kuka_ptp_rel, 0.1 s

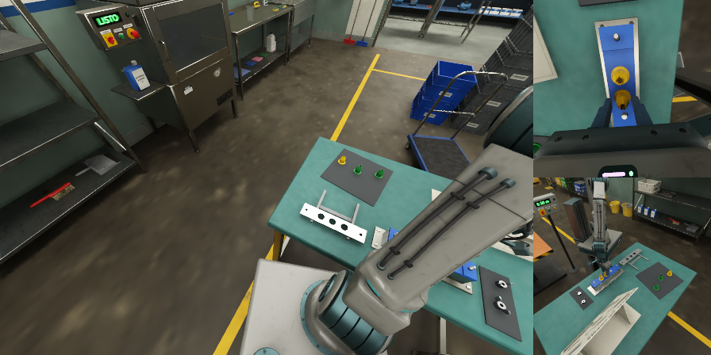R joints 31 21 -27 126 16 36 40, 286 -318 92, 0 0 -100, -94 33 0, 36. Torso joints 563. Base. Camera -1 162 688, 62 11 -78, 17 -98 0

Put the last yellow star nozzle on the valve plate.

PTP_REL {A1 -2.18, A2 -1.40, A3 -0.51, A4 -1.07, A5 -1.44, A6 2.25, A7 2.95}
